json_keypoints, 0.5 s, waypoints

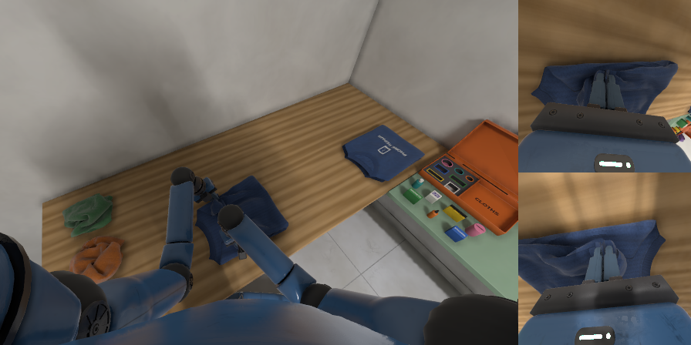R 349 96 853, 1 -2 -100, -55 83 -2, 7. L 529 219 854, 19 -28 -94, 52 -78 34, 7. Base. Head 3 54. Camera 103 4 1651, 58 3 -81, 5 -100 0
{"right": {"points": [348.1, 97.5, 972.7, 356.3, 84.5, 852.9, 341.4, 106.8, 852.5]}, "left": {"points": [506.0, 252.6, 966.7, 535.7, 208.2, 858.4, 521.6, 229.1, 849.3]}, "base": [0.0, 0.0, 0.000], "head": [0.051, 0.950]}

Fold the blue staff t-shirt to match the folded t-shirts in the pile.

{"right": {"points": [336.4, 107.0, 972.3, 337.4, 104.4, 851.7, 323.8, 124.8, 853.7]}, "left": {"points": [488.2, 268.3, 968.3, 514.6, 228.4, 857.5, 501.2, 248.6, 850.0]}, "base": [0.0, 0.1, 0.000], "head": [0.050, 0.950]}
